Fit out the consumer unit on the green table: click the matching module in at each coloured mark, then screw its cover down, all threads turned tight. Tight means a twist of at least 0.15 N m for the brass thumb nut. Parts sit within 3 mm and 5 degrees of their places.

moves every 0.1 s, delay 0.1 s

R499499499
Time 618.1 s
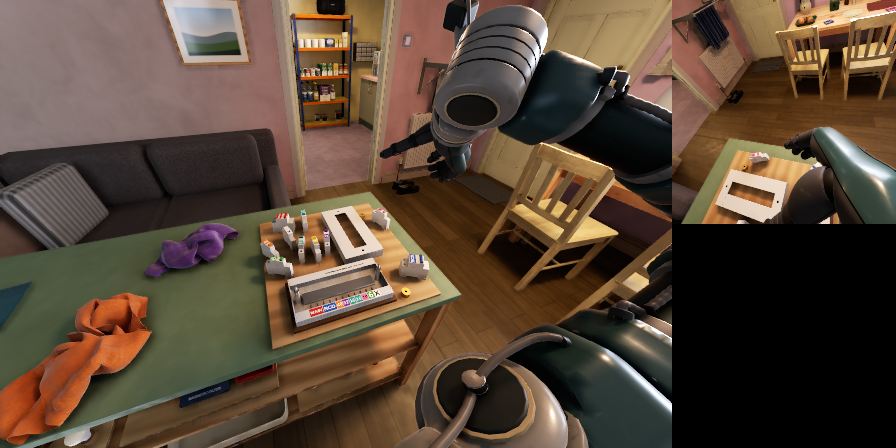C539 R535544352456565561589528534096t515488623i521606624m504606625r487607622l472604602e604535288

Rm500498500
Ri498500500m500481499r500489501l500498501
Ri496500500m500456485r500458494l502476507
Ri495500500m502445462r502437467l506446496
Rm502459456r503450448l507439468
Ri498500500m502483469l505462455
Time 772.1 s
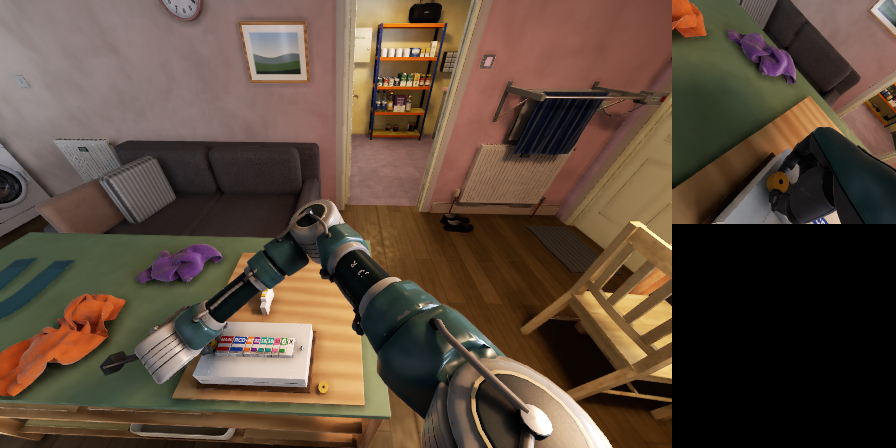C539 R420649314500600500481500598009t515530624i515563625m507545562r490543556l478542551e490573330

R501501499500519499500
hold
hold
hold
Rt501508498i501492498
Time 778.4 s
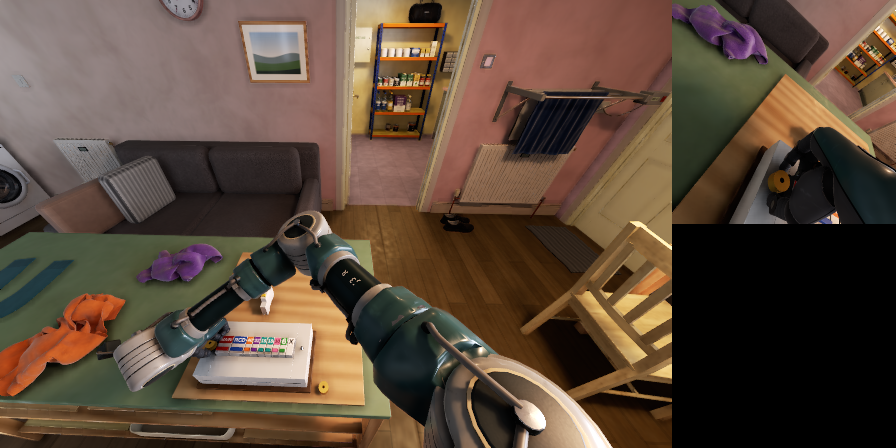C539 R420650314500600499503501600016t515525624i515568625m506544574r490540566l478539559e488575328

R499499503
R497499508
R491499509
R486499504
R488500490
R495500478t501505499
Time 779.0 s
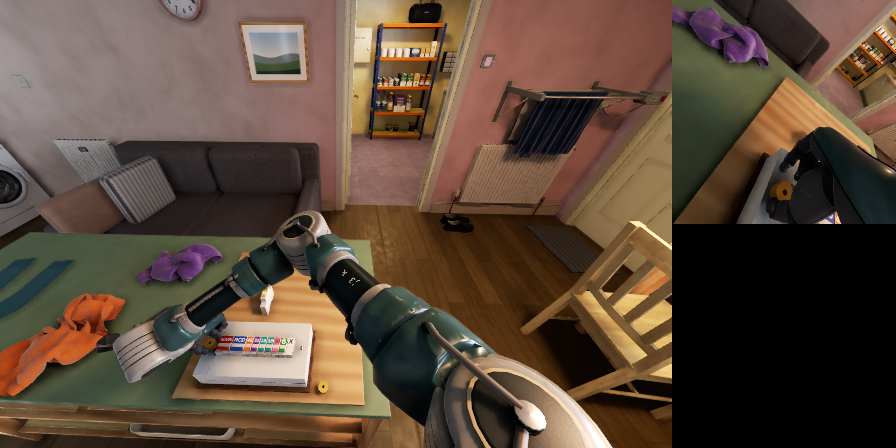C539 R416649316500600498503502600019t514523625i515568625m506544574r490540566l478539559e485575327

R506500480t501502500
R514499491t501500500
R518500499t500499500e510497507
R518501499500500500500
R513500507
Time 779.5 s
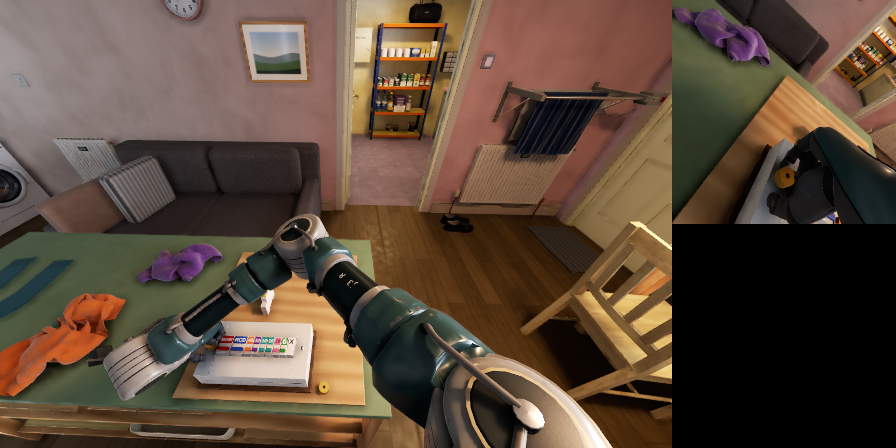C539 R420649311500600499503501600018t515525624i515573626m506544574r490540566l478539559e487576327

R505500517i500494499
R495500516
R487500506i500499500
R482499501t501502500i500501500
R481499500t504504500
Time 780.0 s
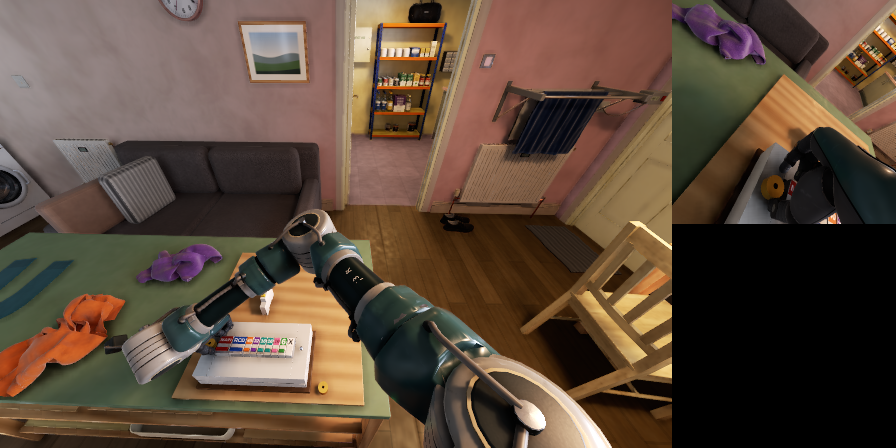C539 R421650316500600498503501600019t512521624i515568625m506544574r490540566l478539559e489575329

R487499490t504506500
R496500478t503506499e488501492
R506500480t500501500
R514499492
R518500499
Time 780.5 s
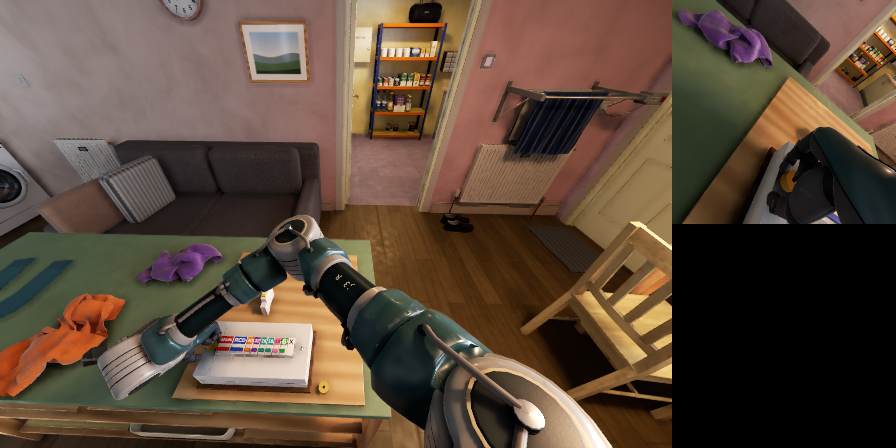C539 R417650311500600499503501600016t516526624i516570625m506544574r490540566l478539559e485575327

R518500499
R512500507i499494500
R504500517i500494500
R495500516
R488499506i500500499
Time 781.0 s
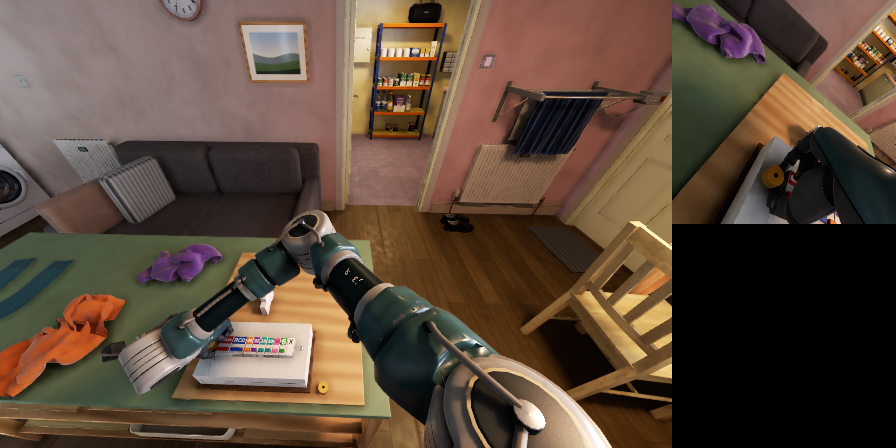C539 R423650314500600499503501600016t515525625i515568626m506544574r490540566l478539559e490575329

R483499501i500501500
R481499500
R486500490t504506499e486500491
R495500478e488501492
R507500481t501501500e497501498
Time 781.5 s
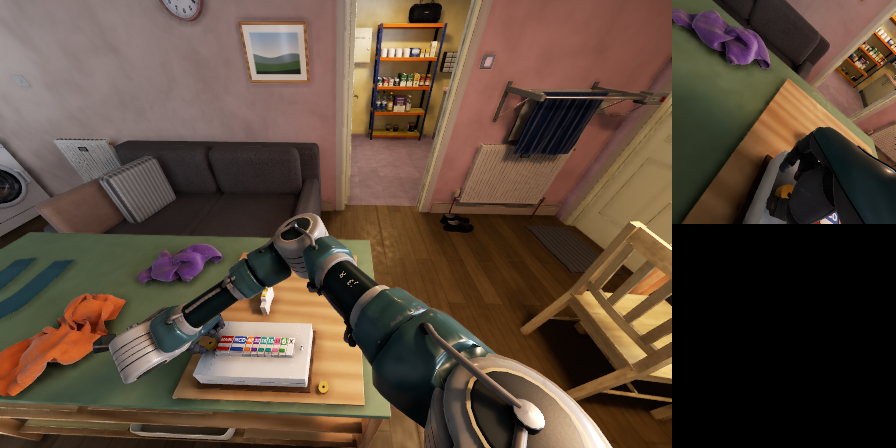C539 R416650315500600499503501600017t515524625i515569626m506544574r490540566l478539559e485575326

R515499492t499499500
R518499499
R518500499i499497499
R512500507i500494499
R504500517i500494499
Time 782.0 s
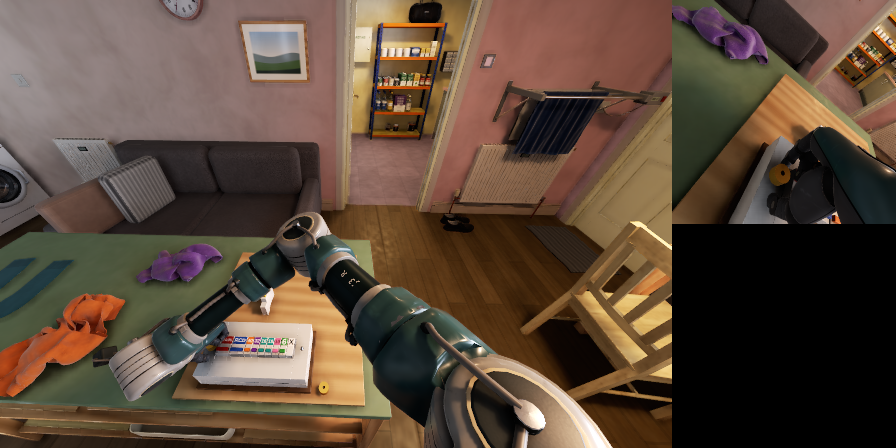C539 R422650311500600499503501600018t515525624i515573626m506544574r490540566l478539559e488575328

R494500515
R487500506i499500500
R482499501i500501500
R481499500t504504500
R487499490t504506500e487499492
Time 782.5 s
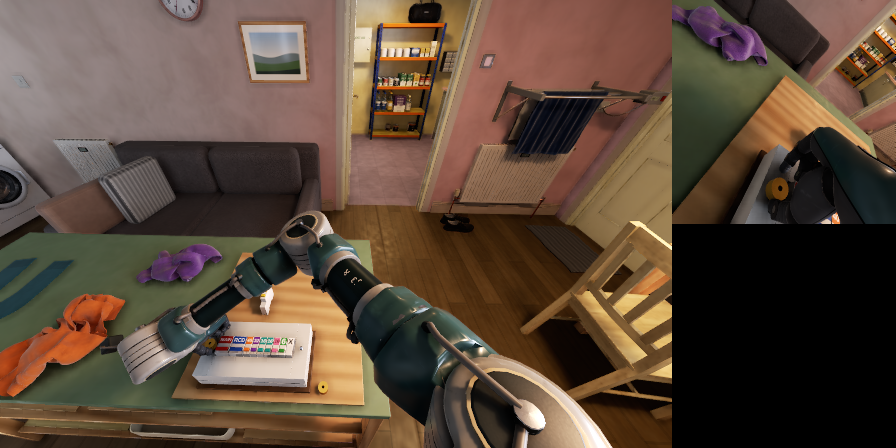C539 R419650316500600498503502600021t512521625i515568625m506544574r490540566l478539559e487575328

R496500478t503506500e488501492
R507499481t501501500e497500498
R513500493t499499500
R513500505
R510501508
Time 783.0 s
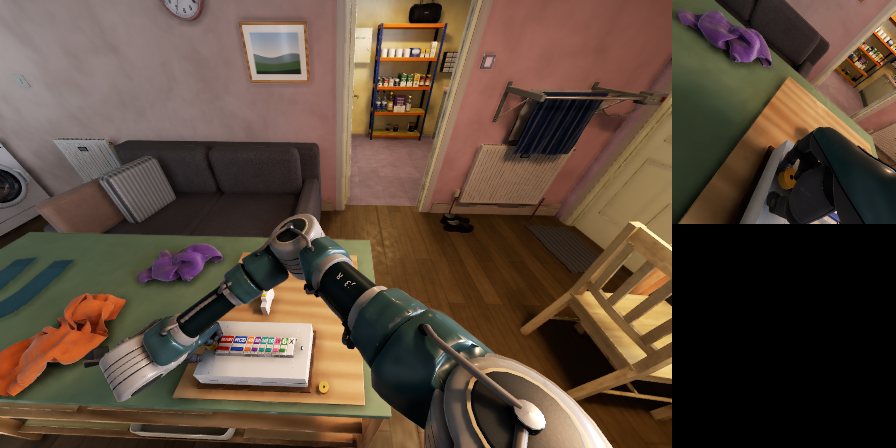C539 R418650311500600499503501600017t516526625i516571626m506544574r490540566l478539559e485575327

R505500506i499497500
hold
Ri500499500
hold
hold
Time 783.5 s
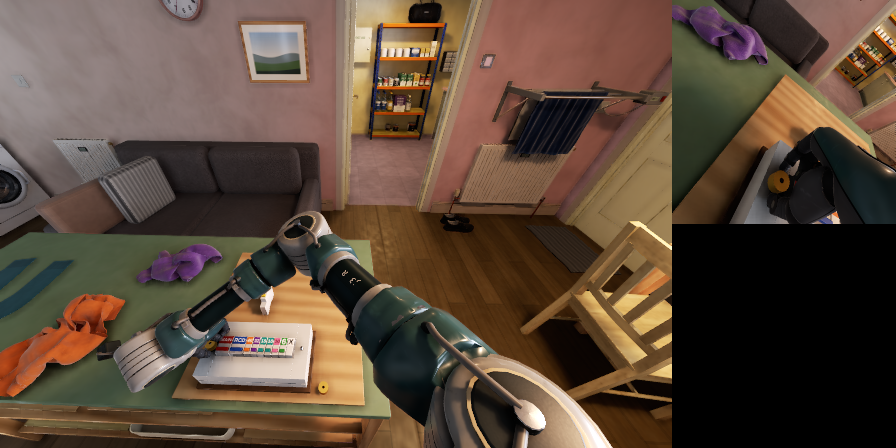C539 R420650314500600499503501600016t515525625i515569626m506544574r490540566l478539559e488575328

R499499503
R497498508
R491498509
R486499504
R488500490
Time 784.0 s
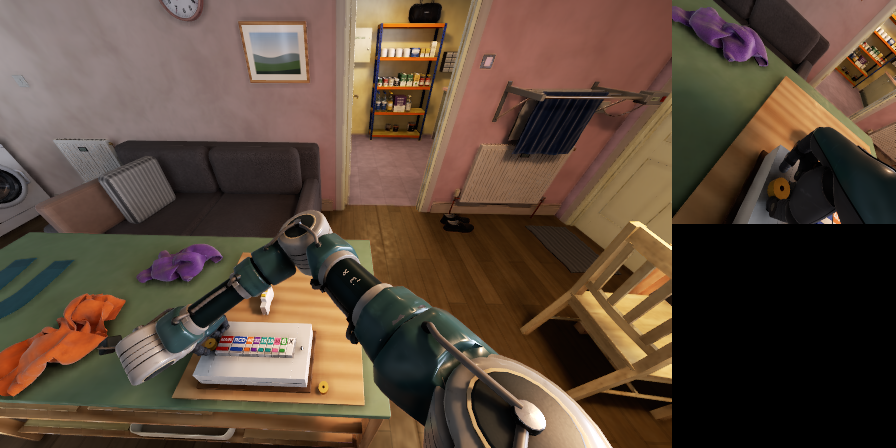C539 R419650316500600499503501600020t514521625i515568626m506544574r490540566l478539559e487575328

R495500478t501505499
R506500480t501502500
R514500492t500501500e505497504
R518500499t500499500e510497507
R519500499e511499507
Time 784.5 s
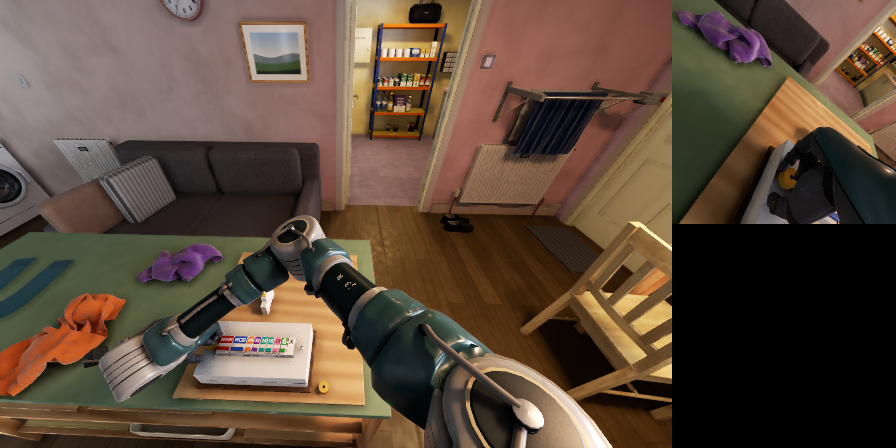C539 R418649311500600499503501600016t515526625i516570626m506544574r490540566l478539559e486576327

R513500507e511499507
R505500517i500495499
R494500515
R487500506i500499500
R482499501
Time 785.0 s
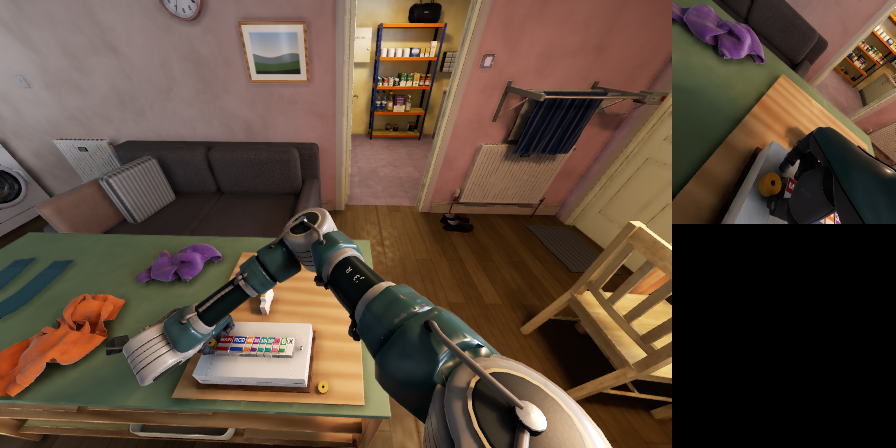C539 R422649316500600499503501600018t514523624i515568625m506544574r490540566l478539559e490574329

R481499501t504504500i500501500
R487500490t504506500
R496500478t502506499
R507499480t500501500
R514499492
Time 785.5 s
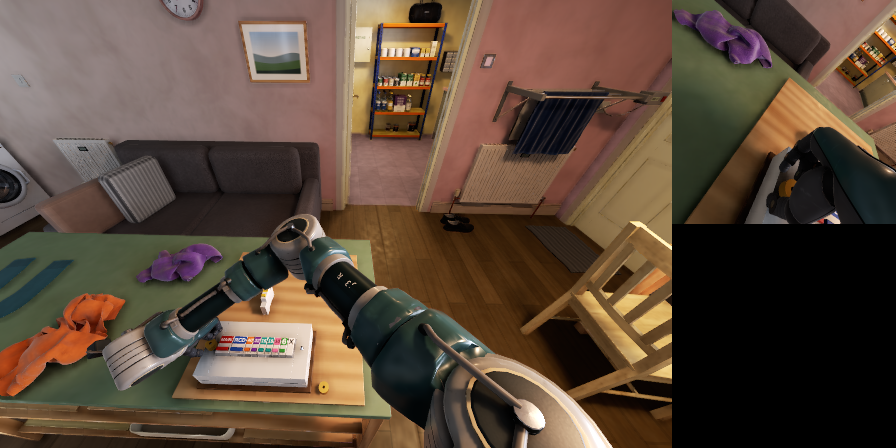C539 R416650313500600499503501600016t516526625i515569625m506544574r490540566l478539559e485576326

R518500499e510497507
R518501499t499499500i499497500
R512500507i499495500
R504500517i499494499
R495499516
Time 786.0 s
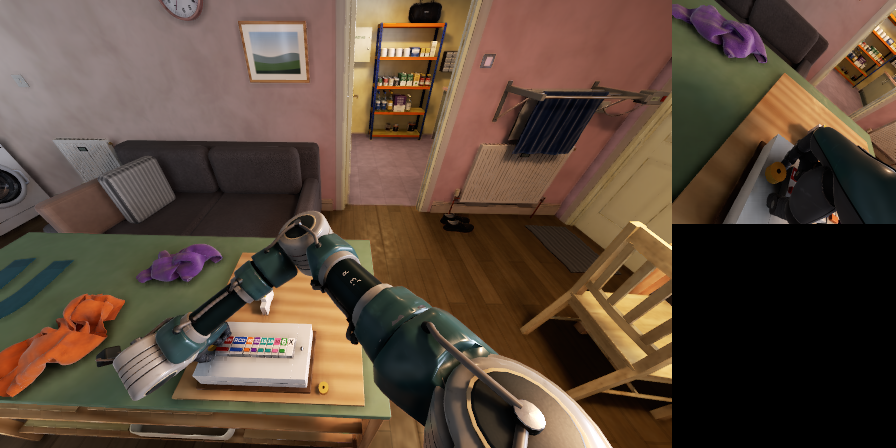C539 R422650312500600499503501600017t515525625i515571626m506544574r490540566l478539559e489575328

R487500506i500499500
R482499501i500501500
R481499500t504505499
R487499490t504506499
R496500478t503506499e488501492
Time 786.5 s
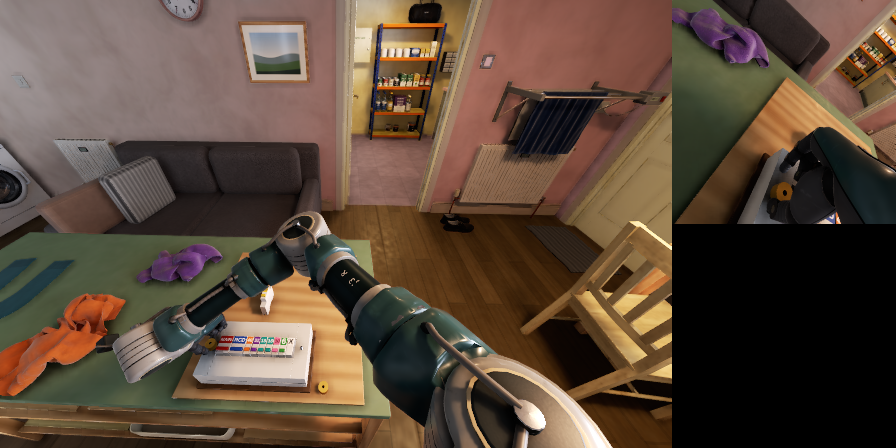C539 R417650317500600499503501600020t514521625i515568625m506544574r490540566l478539559e486575328

R507500480t500501500
R514500492t499499500
R517500499
R518500499
R513500507i500495499
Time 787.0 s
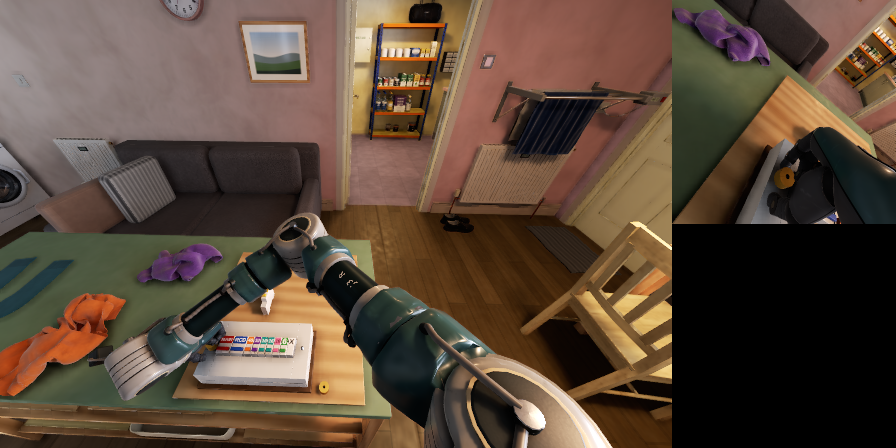C539 R421649311500600499503501600018t515525624i515573626m506544574r490540566l478539559e488575328

R505500517i500494499
R494500516i500497500
R487499506i500500501
R482499501t502502500i500501500
R481499500t504505500
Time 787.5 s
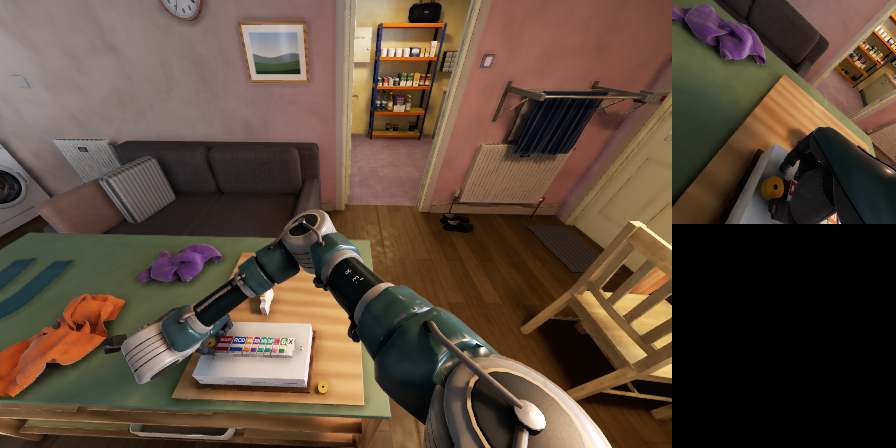C539 R420650316500600498503502600020t511521624i515568625m506544574r490540566l478539559e489575329

R487500490t504506500e485498491
R496500478t503506500e486500491
R507499481t500501500
R513499493t499499500
R513500505
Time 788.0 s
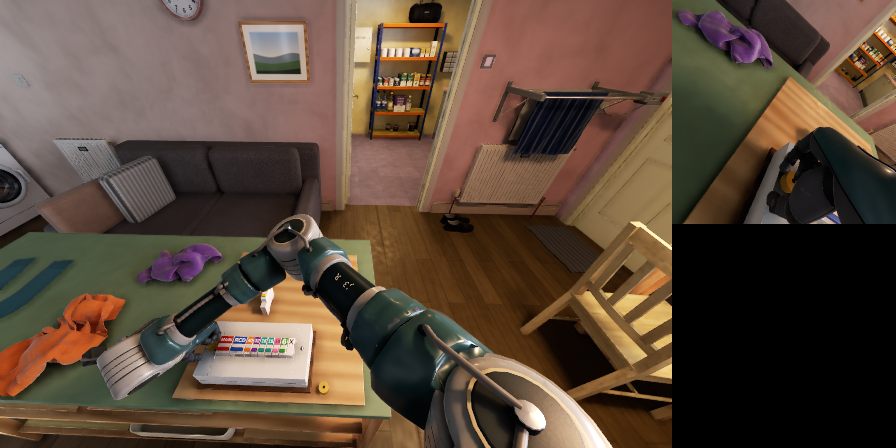C539 R417650311500600499503501600015t516527624i515569625m506544574r490540566l478539559e484575326

R510501508
R505500506i500497500
Ri500498500
Ri500499500
hold
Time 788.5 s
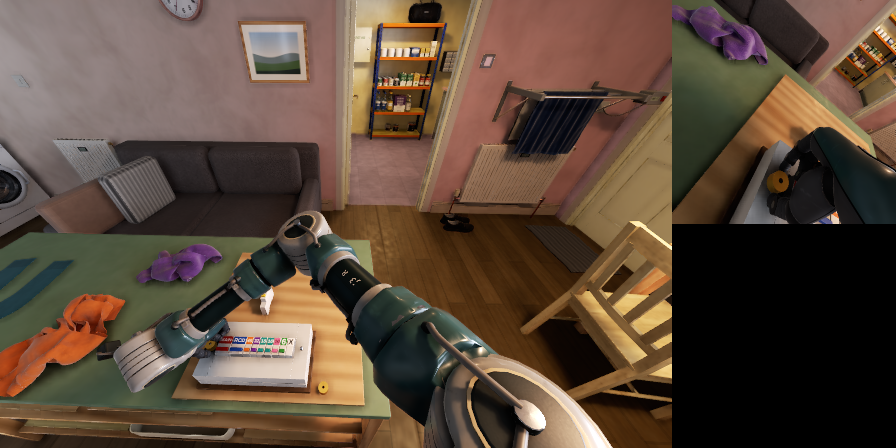C539 R420650314500600499503501600016t515525624i515569625m506544574r490540566l478539559e488575328

R500500500
R499500504
R497499507
R490499508
R486499504
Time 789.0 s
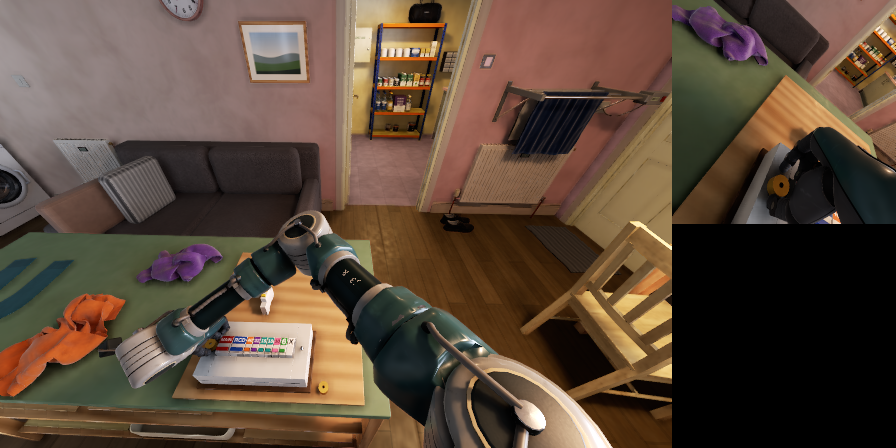C539 R420650315500600499503501600019t515523625i515569625m506544574r490540566l478539559e488575328

R488500490t501505499
R495500477
R506500480t500501500
R514500492e505497504
R518500499e509495507
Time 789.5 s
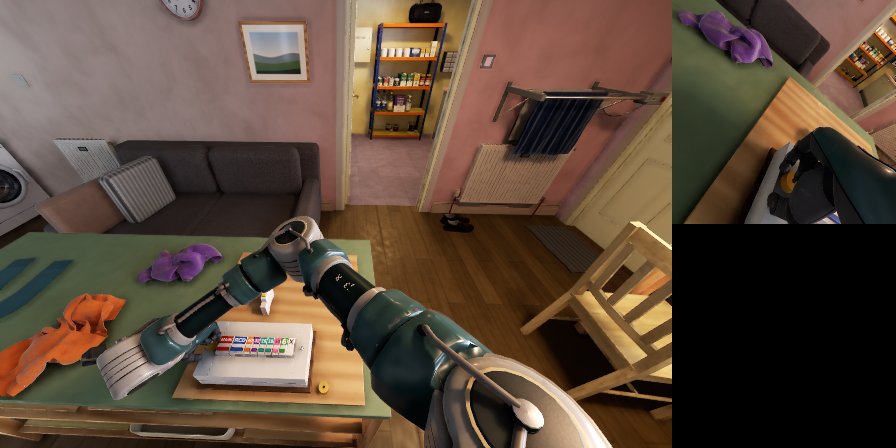C539 R417650311500600499503501600016t515525624i516569625m506544574r490540566l478539559e485576327

R518500499e511499507
R513500507e512500507
R505500517i500494499e511497507
R495500516
R487500506i500499500
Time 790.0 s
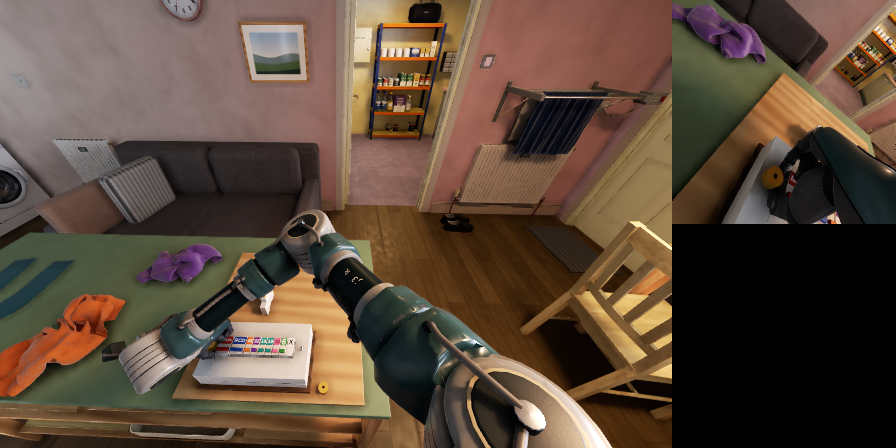C539 R422650314500600499503501600016t515525624i515569625m506544574r490540566l478539559e489575329

R482499501
R481499500t504505499i500501500
R487500490t504506499
R495500478t503506499
R506500480t501501500
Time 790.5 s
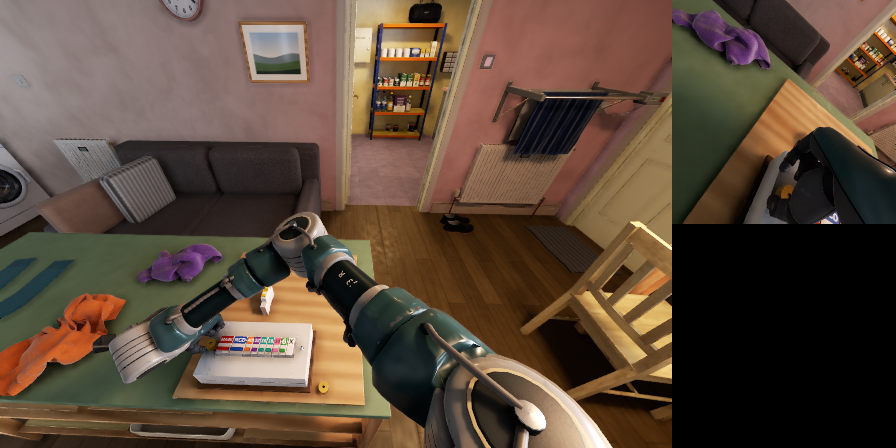C539 R416650315500600499503501600017t515525624i515569625m506544574r490540566l478539559e485575326

R514499492t499499500
R518500499
R518500500i499498500
R513500507i499495500e510496507
R505500516e508494506
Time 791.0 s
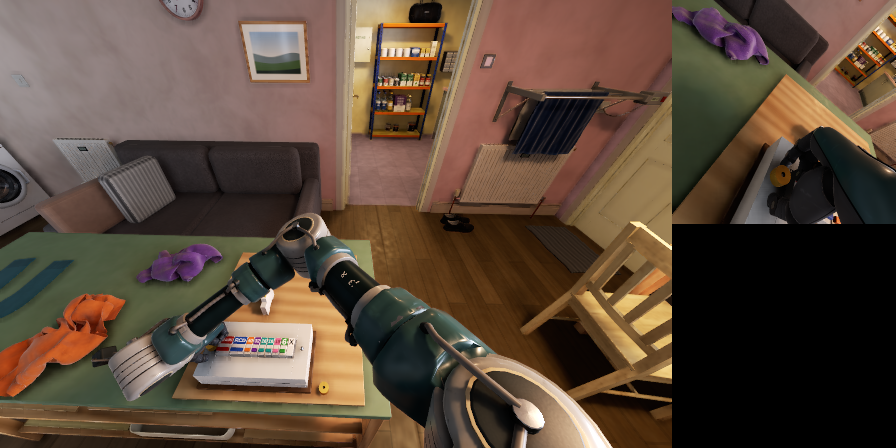C539 R421650311500600499503501600018t515525624i515573626m506544574r490540566l478539559e488576327

R495499515
R489500505500499500500
R491500495500491500500i500501500
R496500491500481500500t504503501
R500500493500473500500t504504501
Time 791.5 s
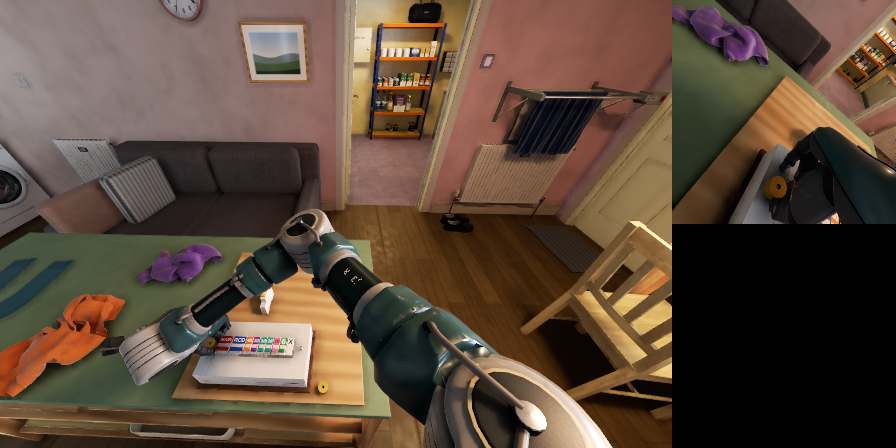C539 R420650315500600498498502600019t512522624i515568626m506544574r490540566l478539559e489574329

R501500496500472500500t501501500e515487510
R501499498500481500500e511491507
Ri500499500
hold
hold
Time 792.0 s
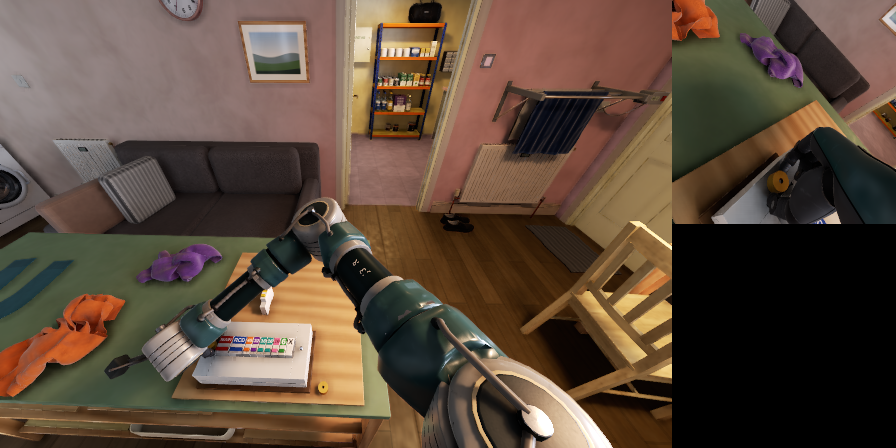C539 R420650314501600498464502593016t515525624i515569626m506544574r490540566l478539559e494570332

R500499499501500500500t500502500i500496500
Rt500504500i500494500
Rt500504500i500494500
Rt499504500i500495500
Rt500504499i501493498
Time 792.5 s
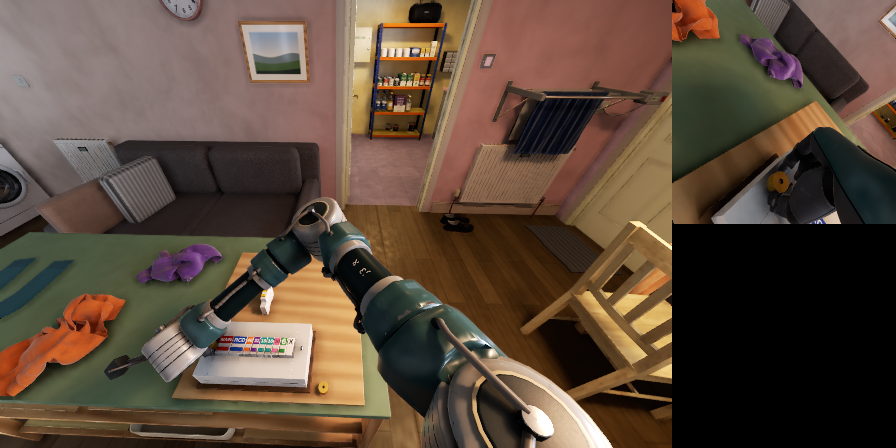C539 R420650314500600499464501593012t515528624i515565626m506544574r490540566l478539559e494570332

Rt501515496i503483494m500500498r500500498l500500498
Rt503525491i505474489m500500497r500500497l501500497
Rt503527490i505472488m500500497
Rt504527490m500500497r500500497l501501497
Ri498473488m500500497r500500497
R501499499500502500500m500500497l500500498
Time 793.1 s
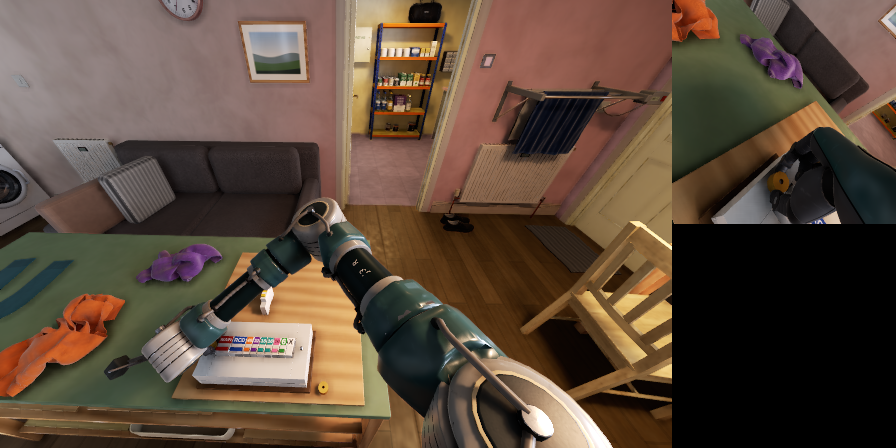C539 R420650314500600499464501593008t514530624i517562625m506544571r490540562l479539556e494570332

R502499499500511500500t506527489i505473488m500500497r500500497l500500498
R501500498500520500500
R501500498500517499500i504473488m500500497r500501497l500501498
hold
Rt505527490m500500497r499501498l500501498
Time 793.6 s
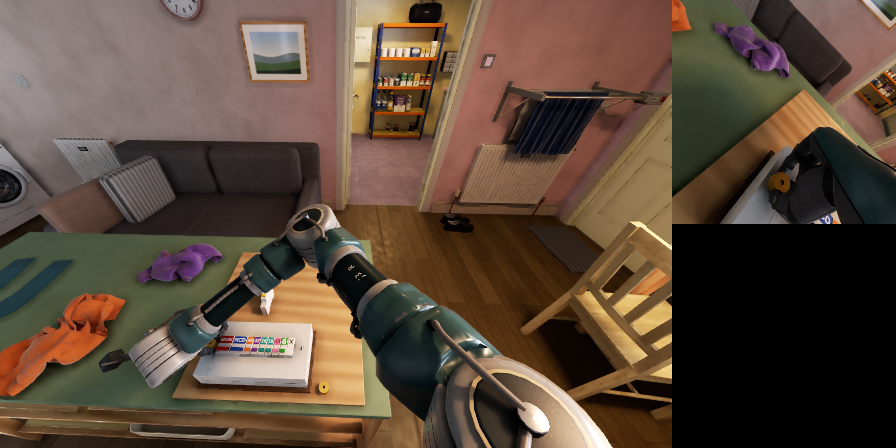C539 R420650314500600499482501598008t515530624i515562625m506544566r491541558l479540553e492573330

hold
R501499498500502500500
R501499498500512500500m500501499r500502499l500501499e492502495
R501499498500520500500
R501499498500517500500
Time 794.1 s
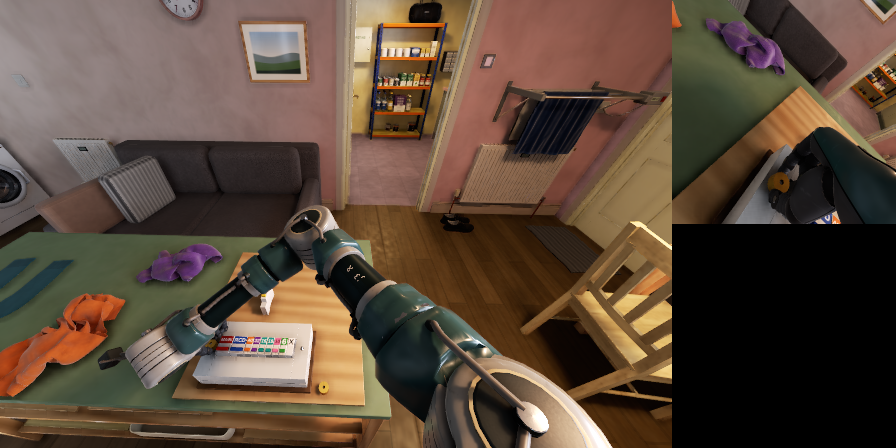C539 R420650314500600499489501599008t515530624i515562625m506544563r490542556l478541551e490573329

hold
R502499498
hold
R501499498500502499500
R500499498500511499500
